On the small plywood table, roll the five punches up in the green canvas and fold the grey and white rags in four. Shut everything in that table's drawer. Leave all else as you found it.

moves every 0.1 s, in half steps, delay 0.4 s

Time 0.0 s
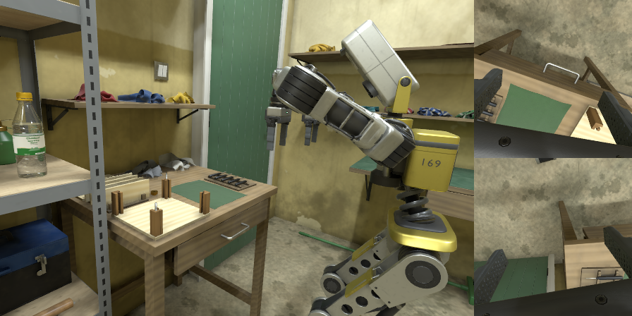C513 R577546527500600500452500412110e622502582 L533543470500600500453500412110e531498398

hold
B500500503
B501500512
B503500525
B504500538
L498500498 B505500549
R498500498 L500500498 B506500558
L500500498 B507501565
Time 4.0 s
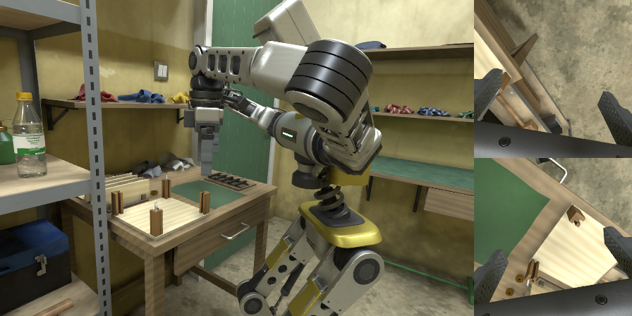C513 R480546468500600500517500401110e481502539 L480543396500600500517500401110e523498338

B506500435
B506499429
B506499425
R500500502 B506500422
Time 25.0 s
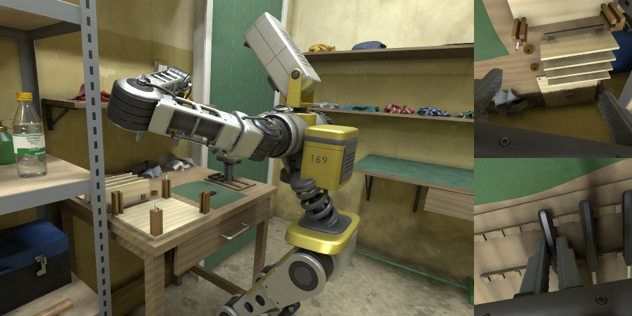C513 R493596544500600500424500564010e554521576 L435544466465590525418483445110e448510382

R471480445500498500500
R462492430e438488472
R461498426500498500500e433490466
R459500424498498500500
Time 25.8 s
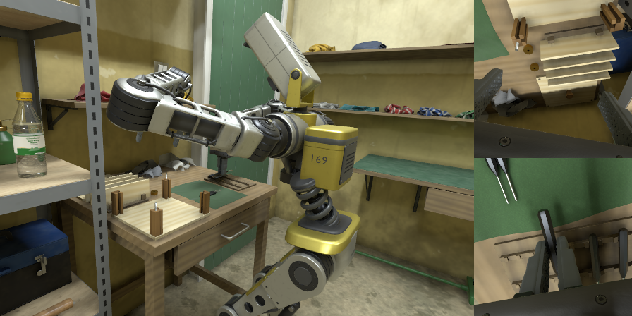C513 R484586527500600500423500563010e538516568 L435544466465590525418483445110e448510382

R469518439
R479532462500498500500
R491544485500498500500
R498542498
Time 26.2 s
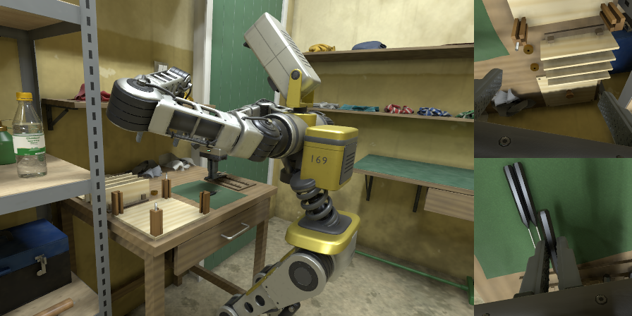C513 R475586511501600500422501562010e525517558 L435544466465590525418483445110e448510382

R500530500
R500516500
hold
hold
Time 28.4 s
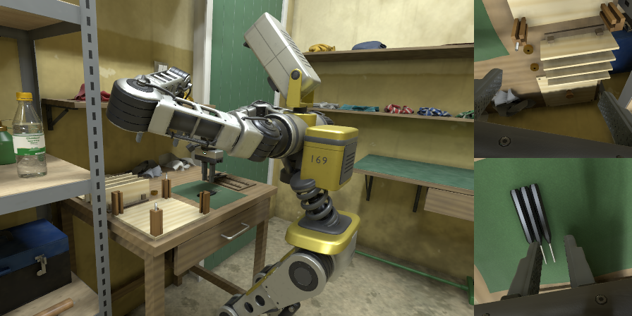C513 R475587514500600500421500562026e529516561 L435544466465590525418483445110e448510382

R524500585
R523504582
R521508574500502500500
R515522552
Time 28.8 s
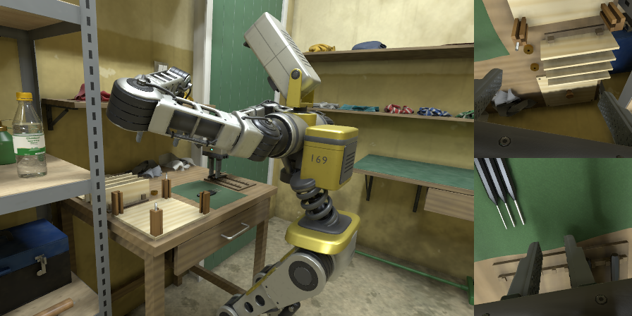C513 R480587532500600500422501563026e541517570 L435544466465590525418483445110e448510382

R508536525
R503538508
R500530502
R500516500
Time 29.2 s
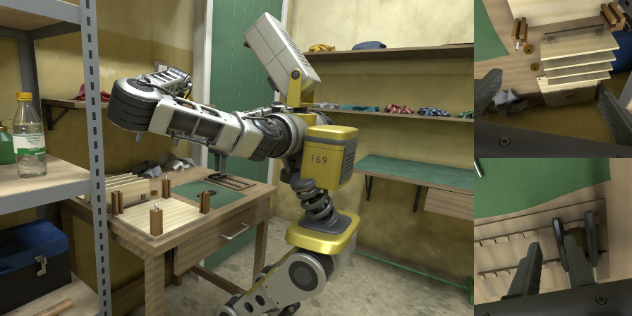C513 R485588549500600499424501564026e551519575 L435544466465590525418483445110e448510382

R500506500
hold
hold
R500500500500500500474
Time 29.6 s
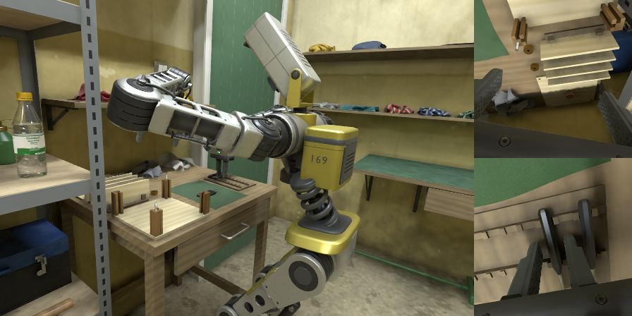C513 R485596550501600499423501564026e550522575 L435544466465590525418483445110e448510382

hold
hold
hold
hold
hold
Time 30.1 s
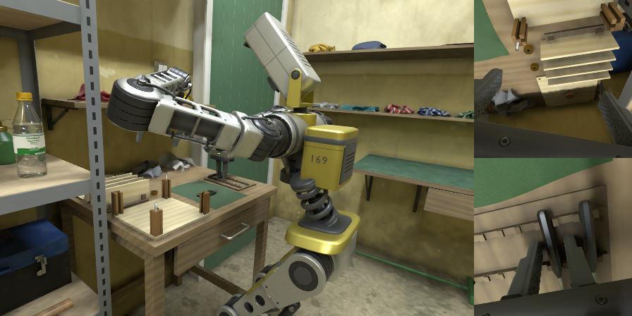C513 R485596551501600500423501564010e550522575 L435544466465590525418483445110e448510382

R500488500
R500474498
R498462496
R497458490
R493466469e485476491
R489478447500498500500
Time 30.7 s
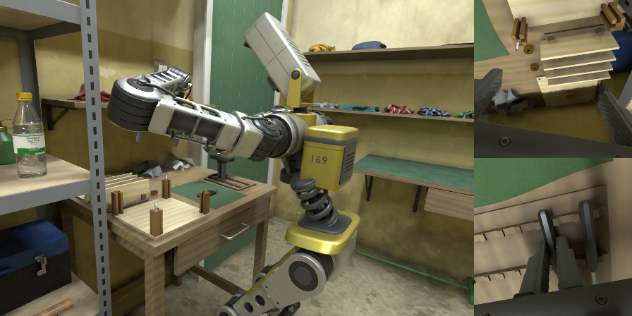C513 R485594551501600500423501564010e551521575 L435544466465590525418483445110e448510382

R486490430
R485496422500498500500
R483500418
R483500418500498500500
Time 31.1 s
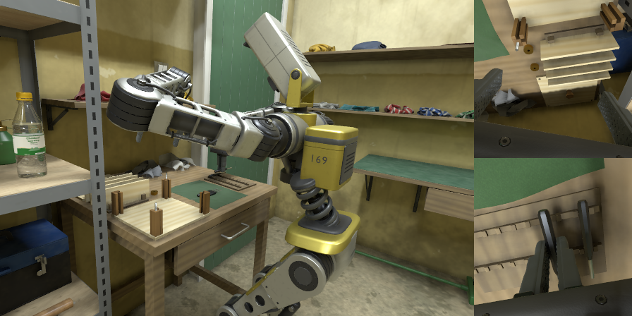C513 R484587546500600500423501564010e548517573 L435544466465590525418483445110e448510382

R483500420
R483500420
R483500420500498500500
R485502420
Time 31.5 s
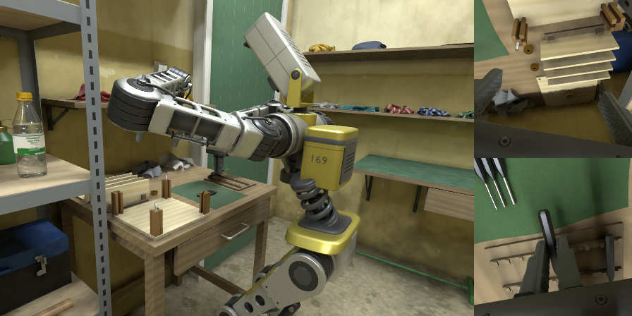C513 R481586529501600500422500563010e538516568 L435544466465590525418483445110e448510382

R486508428498498502500
R487518441e463502462
R491532465500498500500e474508474
R497542486e485524489
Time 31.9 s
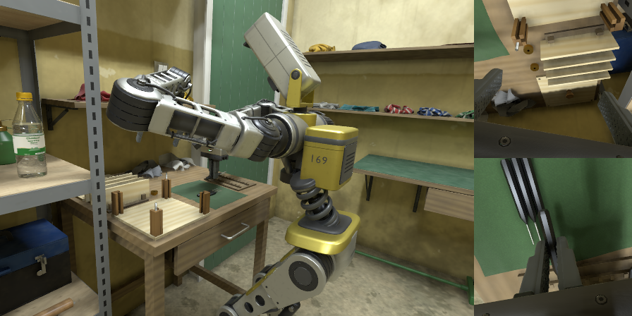C513 R478586512501600500422500562010e527516559 L435544466465590525418483445110e448510382

R500540498e494522497
R500530500
R500516500
hold
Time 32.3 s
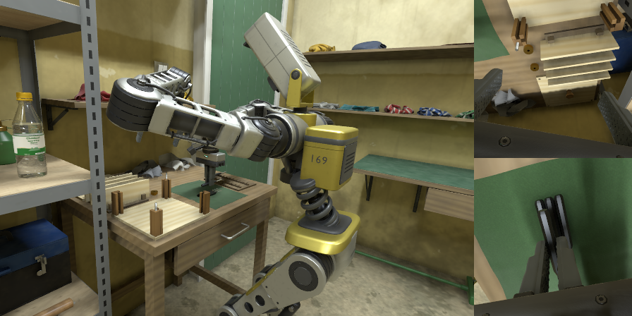C513 R475591501501600500421500561010e521519554 L435544466465590525418483445110e448510382

hold
hold
R500500500500500500516
hold
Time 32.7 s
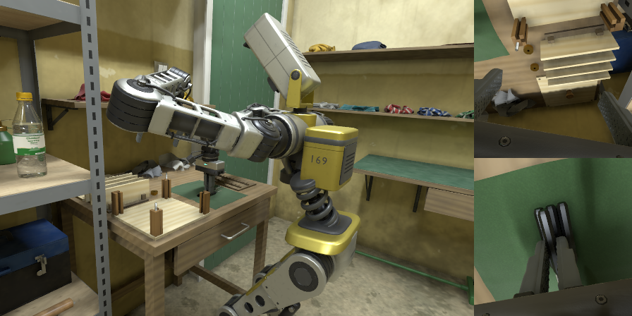C513 R475597501500600500421500561010e520521553 L435544466465590525418483445110e448510382

hold
hold
hold
hold
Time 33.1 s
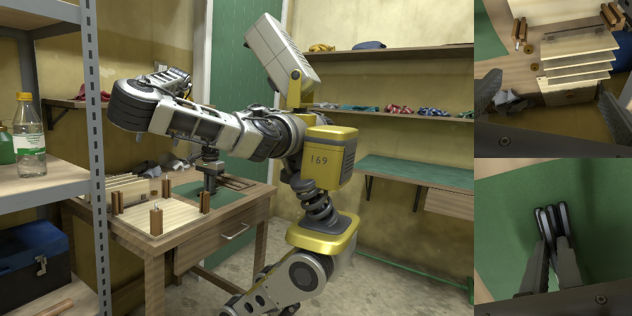C513 R476597501500600500421500561026e520521553 L435544466465590525418483445110e448510382

R500488500
R500474500
R500462504
R501460512
R501468536500502500500
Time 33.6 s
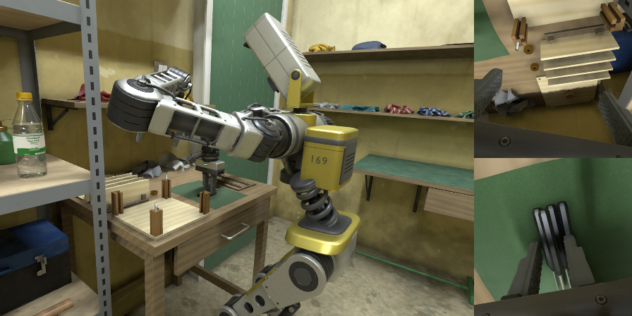C513 R476596501500600500421500561026e521521553 L435544466465590525418483445110e448510382

R502482562
R503492579
R504498583500502500500
R504500585
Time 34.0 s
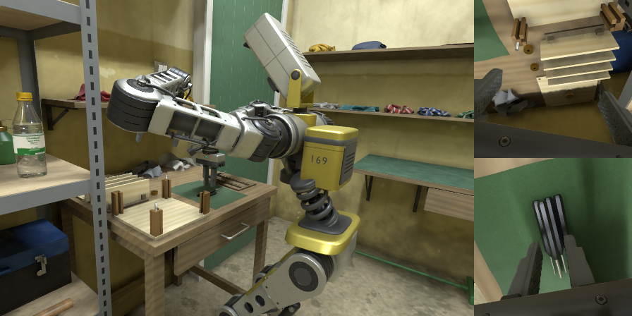C513 R476588505500600500421500562026e523517556 L435544466465590525418484445110e448510382

R504502587
R504502587500502500500
R504500585
R504500585
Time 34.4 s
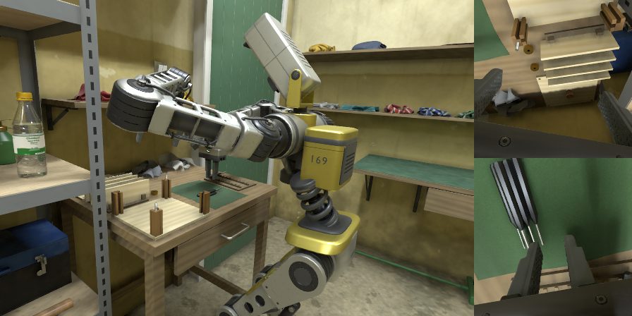C513 R476587522500600500422500563026e533517564 L435544466465590525418483445110e448510382

R502500585502502500500
R502502583
R503508575500502500500e523502512
R503524551
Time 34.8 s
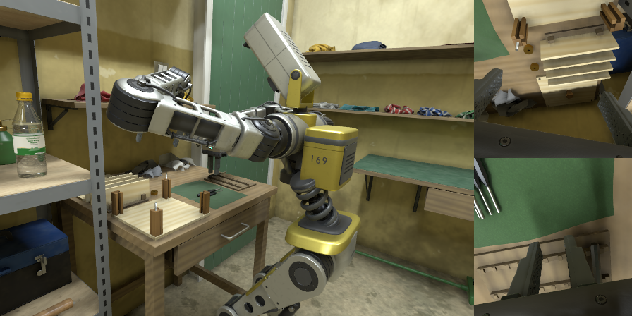C513 R477587541500600499423501563026e541518570 L435544466465590525418483445110e448510382

R502536524
R501538508
R500528502
R498516500
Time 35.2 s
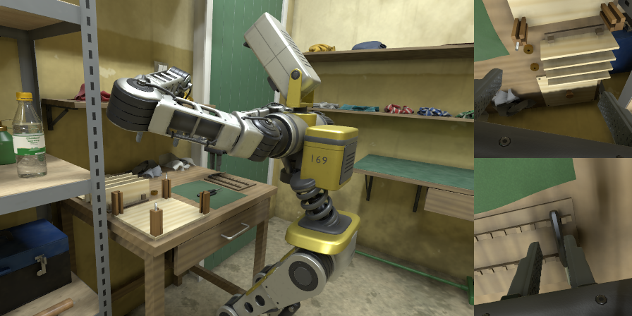C513 R478589556500600499423501564026e546520573 L435544466465590525418483445110e448510382

hold
hold
hold
R500500500500500500474
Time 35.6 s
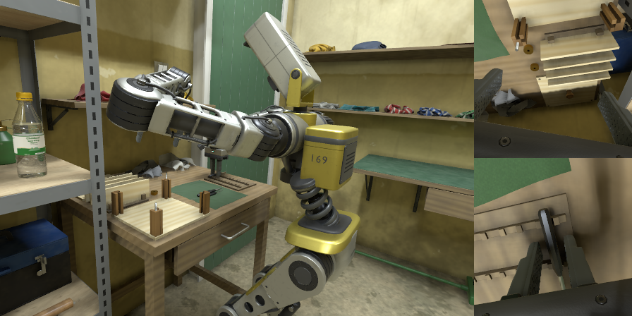C513 R478596557500600500423500564026e546523573 L435544466465590525418483445110e448510382

hold
hold
hold
hold
hold
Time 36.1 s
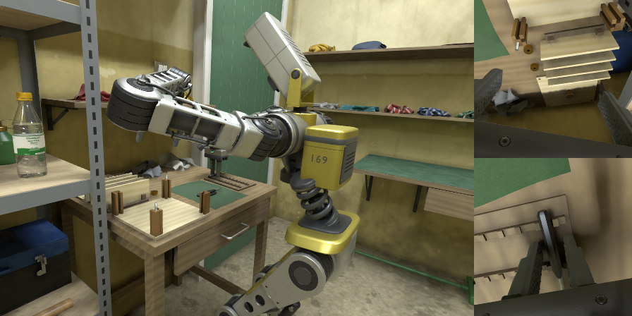C513 R478596557500600500423500564010e546523573 L435544466465590525418483445110e448510382

R500488498
R500474498
R500462498
R499458490
R497466466
R495478441
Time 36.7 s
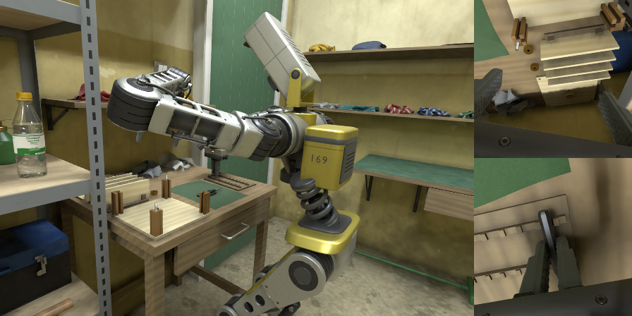C513 R478593557500600500423500564010e546522573 L435544466465590525418483445110e448510382

R493490427500498498500
R491496419
R492500415500498500500
R492500417e462490474
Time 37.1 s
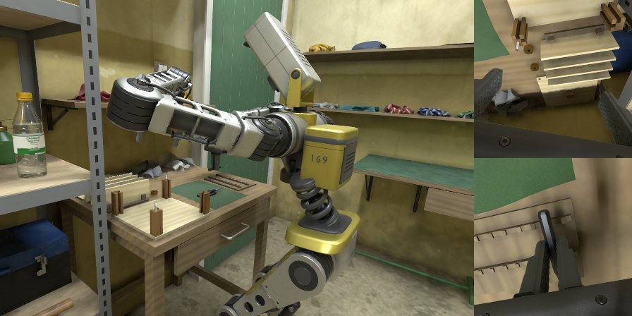C513 R477586550500600500424500564010e545518572 L435544466465590525418483445110e448510382

R494500417500498500500
R494500417
R492500415498498500500
R492500417
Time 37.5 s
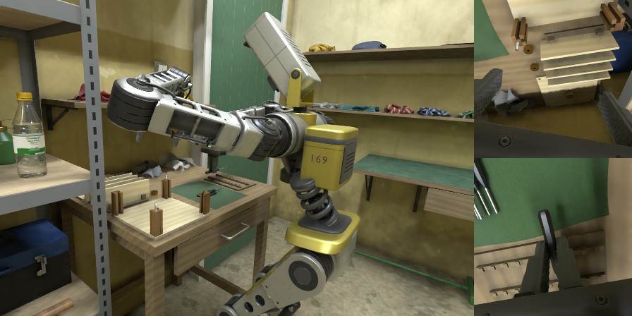C513 R475586530501600500423500563010e537517567 L435544466465590525418483445110e448510382

R493502419500498502500
R493508427500498502500
R494522451
R496534476
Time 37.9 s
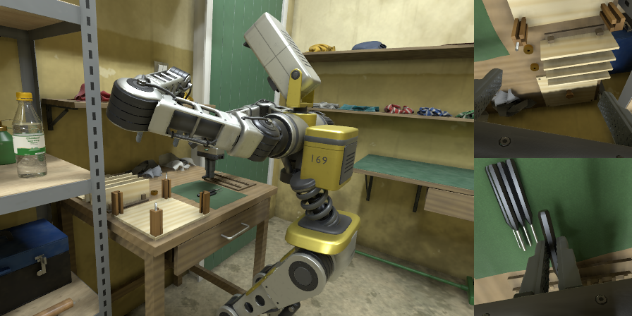C513 R474586514501600500422501562010e527516560 L435544466465590525418483445110e448510382

R499536492
R500528498
R502516502
hold
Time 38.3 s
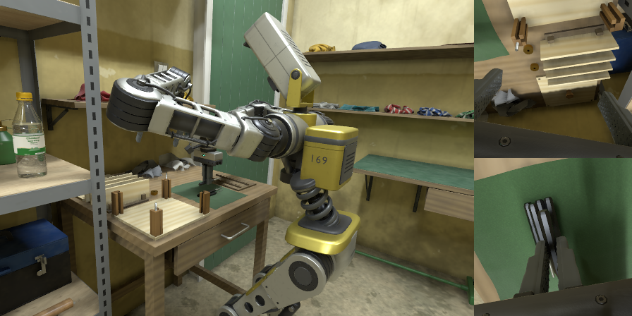C513 R473590503500600500421500562010e521519554 L435544466465590525418483445110e448510382

R500500500
hold
R500500500500500500518
R500500500
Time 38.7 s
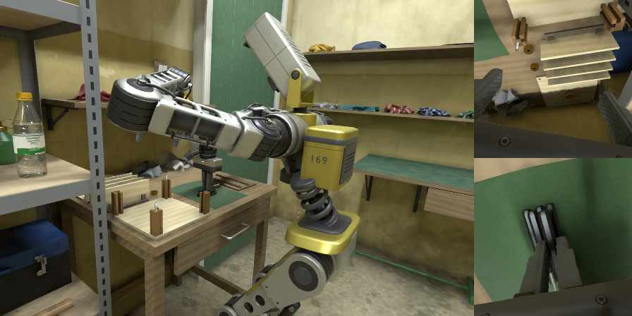C513 R473594503500600500421500562010e521521554 L435544466465590525418483445110e448510382

hold
hold
hold
hold
hold
